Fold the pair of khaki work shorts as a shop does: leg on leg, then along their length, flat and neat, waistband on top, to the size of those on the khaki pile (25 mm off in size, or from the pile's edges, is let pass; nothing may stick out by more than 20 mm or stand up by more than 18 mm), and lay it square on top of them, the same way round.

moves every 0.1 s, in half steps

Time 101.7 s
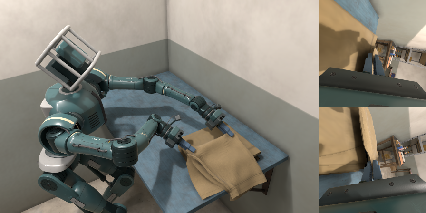C534 R526705466578546457524415453006e461660421 L573706489566550444524415453006e479677569

hold
hold
hold
hold
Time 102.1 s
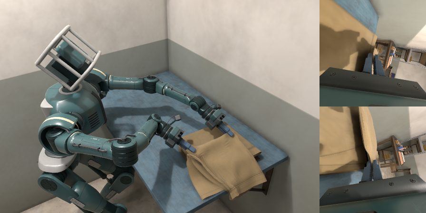C534 R526705466578546457524415453006e461660421 L573706489566550444524415453006e479677569

hold
hold
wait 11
R499500506 L499500508
R500500514 L500500514
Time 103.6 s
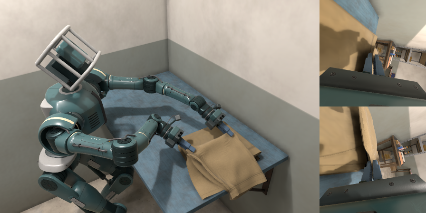C534 R526705467578546457524415453006e461660422 L573706490566550444524415453006e479677570

R501500520 L501500520
R499500522 L501498522
R500500526e510496525 L500498526
R500498528e508484525 L501500530
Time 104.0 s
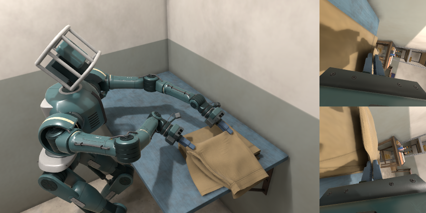C534 R526705472578546457524415453006e463660426 L573706495566550444524415453006e479677574

R501498530e509480531 L501500532
R499500531e509488531 L501500534
R499500533e509494529 L501498534
R500502536 L500502536
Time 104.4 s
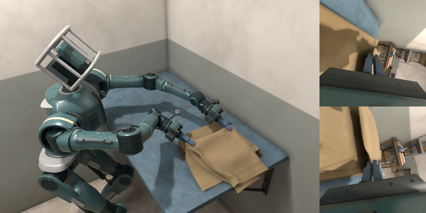C534 R526705478578546457524415453006e465657432 L573706501566550444524415453006e478678579

R500500538 L500500538500500498500
R500502538500500498500e509490541 L500502540498500498500
R500502540497500496500e507482547 L500502540495500497500
R500502540495500497500e508490549 L501504542
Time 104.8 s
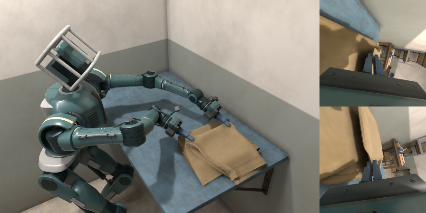C534 R526706486578544456523414454006e467656441 L573707509567548443523414454006e477679586

R498504541496500499500e507502545 L501506542495500497500
R498506539495500497500e505504546 L500506540495500497500
R497508535493500495500e503498546 L497508535493500497500
R498508529491500495500e500488551 L497506531491500495500
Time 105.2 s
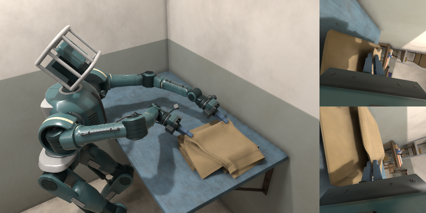C534 R526707494579541454521412458006e468656451 L573708517568544441521412458006e475681593

R498508525489500496500 L498508527489500494500
R498508525489500494500 L497512523489500494500
R495510521489500494500 L497510521489500494500
R495510519489500494500 L495510519489500494500
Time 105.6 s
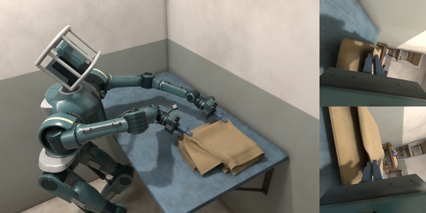C534 R526710499581534451517408465006e468656459 L573710522569537438517408465006e472686598

R495508519489500496500 L495510519489500496500
R495508517491500495500 L495508517491500495500
R494508513493500495500 L494508515491500495500
R494508513493500495500 L494506513491498495500
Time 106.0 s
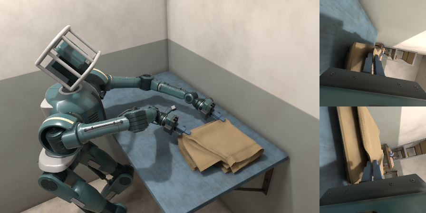C534 R525711502582528449514406470005e468659465 L571712525570530436515405471006e470690601

R494506511493500497500 L494506511493498497500
R495504509493500497500 L496504511495500497500
R497502507
hold
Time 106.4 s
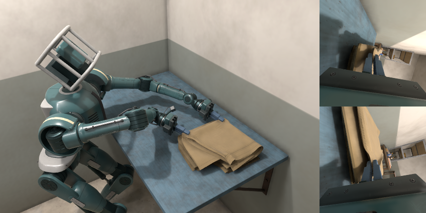C534 R524712503582525448513404474005e468660468 L571713527571527435513404474006e468693603

R498500500
hold
hold
R500496500504500501500 L500496500502500502500
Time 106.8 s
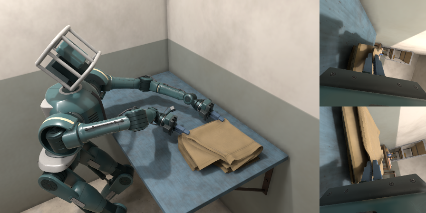C534 R524712503582525449513404474005e468660468 L571713527571528435513404474006e468693603

R500492500509500505500 L500492500507500505500
R500486500511500506500 L500486498511500506500
R500484498513500508500 L500484498515500508500e512454500
R501480496516500510500 L500480498517500507500e515452496
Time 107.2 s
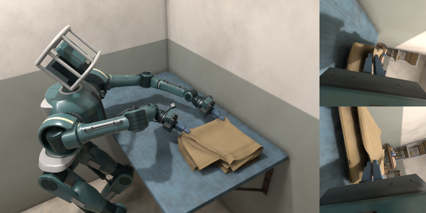C534 R524709503581534452518408465005e468658465 L571710526570537438518408465006e470687603

R501480496518500509500 L501478496518500509500
R505478491520500511500 L503478493520498511500
R506474489522498511500 L507474491520498511500
R508470485522498511500 L507470491522498511500
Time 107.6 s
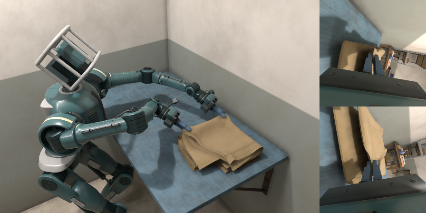C534 R525704501578547458525416452005e468654457 L572705525567550445524415453006e473678600

R508472487522498511500 L507472491522498513500
R508474487520498511500 L505472491522498513500
R506474489520498511500 L505474493520498511500
R506476489518498511500 L505476495518498509500
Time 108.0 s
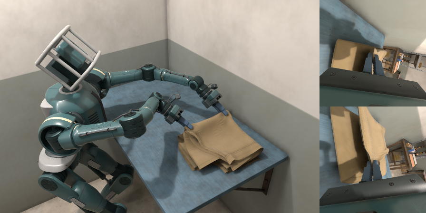C534 R526699499575558467532426441005e467651447 L573699523563563454531425441006e476671593

R505478491516500510500 L503478495515498508500
R505482493513500508500 L503480495513498508500
R503484495511498504500 L503484495511498506500
hold
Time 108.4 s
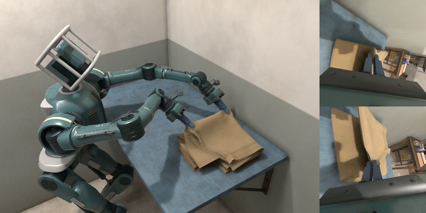C534 R527695497572564473535433435005e465650442 L573696522560569461536433435006e478666586

R500496500502500502500 L500498500
hold
hold
hold
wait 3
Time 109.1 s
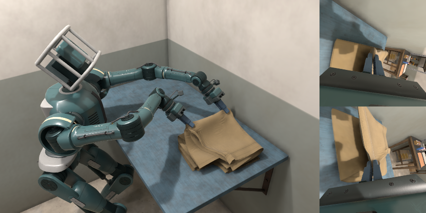C534 R527695498572564474536433435005e465650441 L573696522561569461536433435006e478665586

R498500502500498500500 L499498506
R497500507 L496498513502498500500
R498500511500498500500 L495498519502496500500
R498500514500496500500 L495500521500496500500
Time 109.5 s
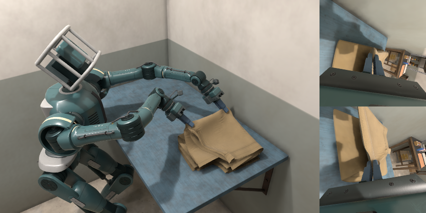C534 R527695499572564474536433435005e466650442 L573696524561570462536433435006e477665588

R498500514 L495500519500496500500
R498500511500496500500 L496500515500496500500
L497498507
hold
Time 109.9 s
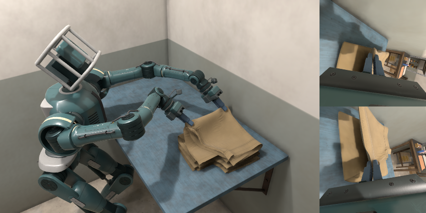C534 R527695501573564476538433436005e466650443 L572696527562569463538433437006e476665591

hold
L500500502
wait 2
R498504502496500499500 L498504502498500498500
R497510505493502497500 L497510505493500497500
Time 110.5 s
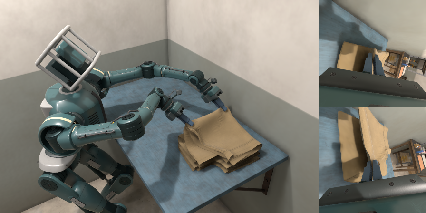C534 R527696501573563475538432438005e466650443 L572696528562569463537432437006e476665591

R495514509491502495500 L497516507489500494500e490510528
R493516509489500494500 L497518507489500492500
R493518509487500492500 L495518509487502492500
R494520511484502490500 L495520509485502492500
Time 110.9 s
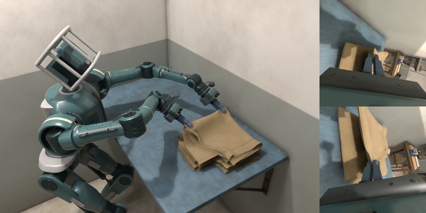C534 R526699503576557470534425443005e467651448 L571700529566561456533424444006e474669597

R494522511482502491500 L493522509484502490500
R492524511482500489500 L493524509482500489500
R492524511482500489500 L494522511482500489500
R492524513482502489500 L494524511482502489500
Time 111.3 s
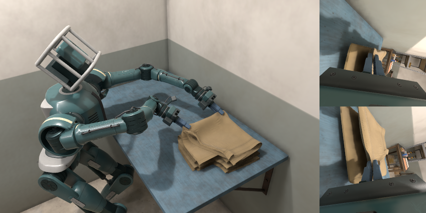C534 R524704505580547462527416453005e468653456 L570705531569551449527416453006e471675604

R492522513482502489500 L494522511482502489500
R492520511482502489500 L493522509480502489500
R493520509482502491500 L495520507482502489500
R495518509482502491500 L495518507484500490500
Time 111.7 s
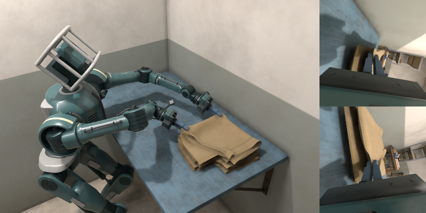C534 R523709507582535456520409464005e468657464 L569710533572538442520409464006e468682608

R495518509485500492500 L497516507485500492500
R495514507487500492500 L497514507487500492500
R497512505489500494500 L497514507489500494500
R497508505491500493500 L496510503491500493500
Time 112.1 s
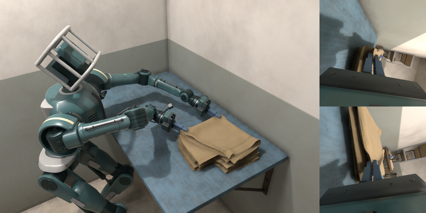C534 R522712509584527452515405473005e467660470 L568712534574529439515405473006e466686610

hold
R498502502 L500502502
hold
hold
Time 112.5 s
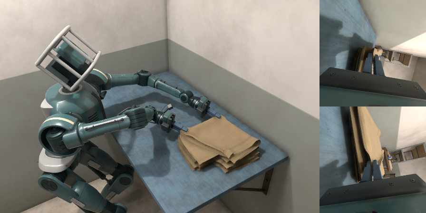C534 R522712509584525452514404474005e467661471 L568713534574528439514404474006e466688610

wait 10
L500500500
hold
hold
hold
hold
L500500500498500500500
hold
R500498498500500500511 L500498500500500500510
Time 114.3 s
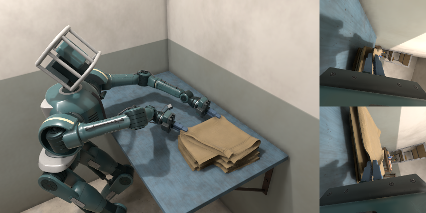C534 R522712509584525452514404474007e467661471 L568713534574527438514404475006e466688610

R500494498 L500492498
R501490496500500500516 L502488498500500500522
R501486496 L502486498
R504488497 L502490498
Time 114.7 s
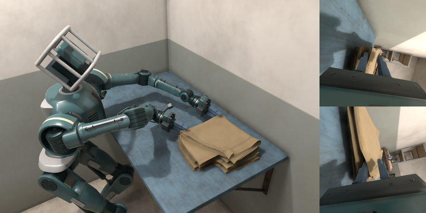C534 R522710508584525452514404474029e467659470 L568711534574528438514404475028e466687610

R502494500
R497498505 L497500505
R490500516 L492500515
R486500525 L488500524
